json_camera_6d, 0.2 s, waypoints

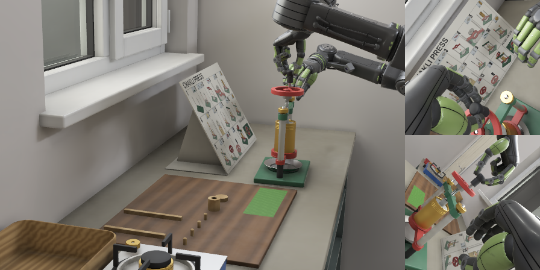R 296 -131 2035, -46 87 -20, -35 -38 -86, 30, tips 15 25 124, 21 69 125, 4 70 125, -12 70 122, -28 72 109. L 252 -184 1866, 1 97 24, 74 15 -65, 14, tips 16 -33 125, 24 -62 125, 6 -61 125, -11 -43 56, -22 -42 51. Base. Camera 588, 2 -97 -25
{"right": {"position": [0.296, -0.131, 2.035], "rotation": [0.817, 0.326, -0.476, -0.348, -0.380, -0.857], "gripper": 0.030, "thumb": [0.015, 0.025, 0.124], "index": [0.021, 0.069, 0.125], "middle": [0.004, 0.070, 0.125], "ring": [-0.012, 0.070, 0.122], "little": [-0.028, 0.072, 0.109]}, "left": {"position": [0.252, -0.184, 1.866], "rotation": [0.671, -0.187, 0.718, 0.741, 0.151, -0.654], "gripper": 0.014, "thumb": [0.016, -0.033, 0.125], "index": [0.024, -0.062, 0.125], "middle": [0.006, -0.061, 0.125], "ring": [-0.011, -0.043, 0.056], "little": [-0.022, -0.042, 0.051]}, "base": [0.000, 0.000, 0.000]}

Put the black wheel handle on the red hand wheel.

{"right": {"position": [0.297, -0.131, 2.036], "rotation": [0.819, 0.327, -0.471, -0.350, -0.365, -0.862], "gripper": 0.030, "thumb": [0.015, 0.024, 0.124], "index": [0.021, 0.070, 0.125], "middle": [0.004, 0.070, 0.125], "ring": [-0.012, 0.070, 0.122], "little": [-0.028, 0.072, 0.109]}, "left": {"position": [0.252, -0.174, 1.868], "rotation": [0.671, -0.185, 0.718, 0.742, 0.157, -0.652], "gripper": 0.001, "thumb": [0.016, -0.044, 0.121], "index": [0.023, -0.057, 0.123], "middle": [0.006, -0.053, 0.122], "ring": [-0.010, -0.042, 0.056], "little": [-0.021, -0.041, 0.052]}, "base": [0.000, 0.000, 0.000]}
